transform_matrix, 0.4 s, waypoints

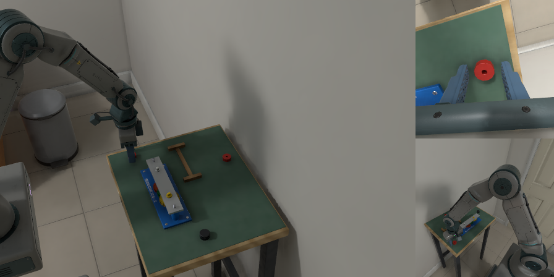R 484 143 20, 0 0 -100, 19 98 0, 43. Base. Camera 333 -948 1014, 26 70 -66, 93 -37 -2
matrix: -0.982 0.187 0.003 0.484 0.187 0.982 0.004 0.143 -0.002 0.004 -1.000 0.020; gripper: 0.043
base: 0.000 0.000 0.000

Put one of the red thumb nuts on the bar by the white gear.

matrix: -0.982 0.187 0.003 0.484 0.187 0.982 0.004 0.142 -0.002 0.004 -1.000 0.016
